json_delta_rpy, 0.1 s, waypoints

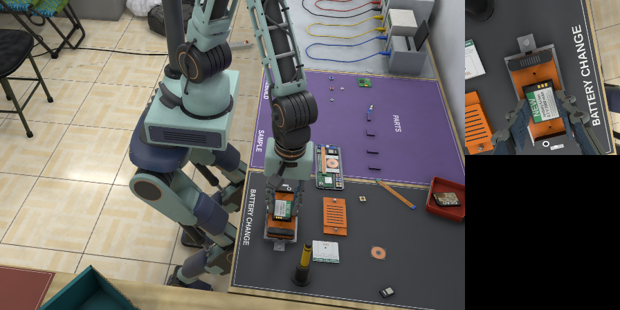R 265 -300 44, 1 0 -100, -100 -1 -1, 39. Base. Camera 246 -943 856, -11 69 -72, 99 15 0

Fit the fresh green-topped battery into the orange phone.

{"arm": {"rotation": {"roll": 0.2, "pitch": 0.7, "yaw": -0.5}, "grip": 0.22}, "base": {"forward": 0.1, "left": 0.1, "turn_left": 0.0}}
